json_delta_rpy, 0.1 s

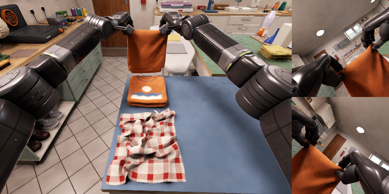R 840 -83 1137, 66 23 -71, 67 23 70, 4, tips 16 40 122, 21 59 125, 4 59 125, -13 55 121, -28 57 109. L 840 75 1136, 66 -23 -71, -67 23 -70, 4, tips 16 -40 123, 21 -59 126, 4 -58 125, -13 -52 122, -28 -54 110. Base. Head 0 34. Camera 135 0 1327, 76 0 -65, 0 -100 0

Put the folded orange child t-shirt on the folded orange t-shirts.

{"right": {"position": {"x": -5.6, "y": -0.4, "z": -5.0}, "grip": 0.00}, "left": {"position": {"x": -5.2, "y": 0.3, "z": -5.3}, "rotation": {"roll": 0.5, "pitch": 0.7, "yaw": 0.0}, "grip": 0.00}}
